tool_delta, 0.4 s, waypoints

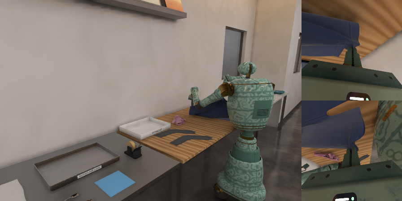R 779 423 2024, -26 93 -26, 71 0 -71, 4. L 511 568 2277, 0 93 38, -89 -17 42, 3. Base. Camera 706, 0 22 98, 100 1 0

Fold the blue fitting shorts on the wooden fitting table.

R501500500500500500499 L499500500500500500499 B513479500
